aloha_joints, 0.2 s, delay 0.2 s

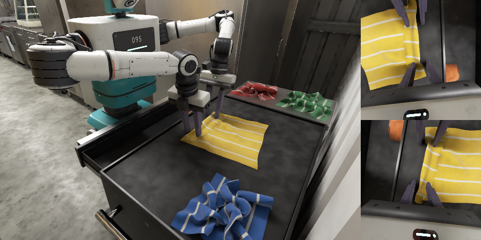R joints 98 29 -99 99 -80 72 -25, 457 -50 976, 1 20 -98, 100 5 2, 36. L joints 103 36 -106 105 -79 67 -22, 450 92 975, 4 -21 -98, -100 -5 -3, 36. Torso joints 402. Base. Camera 780 -538 1382, -52 67 -53, 79 61 0
[1.804, 0.633, -1.856, 1.834, -1.371, 1.177, -0.377, 0.28, 1.705, 0.506, -1.732, 1.724, -1.402, 1.264, -0.433, 0.28, 0.402, 0.000, 0.000, 0.000]

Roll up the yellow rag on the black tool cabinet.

[1.801, 0.632, -1.855, 1.827, -1.371, 1.177, -0.384, 0.22, 1.704, 0.504, -1.731, 1.713, -1.400, 1.266, -0.443, 0.22, 0.401, 0.000, 0.000, 0.000]
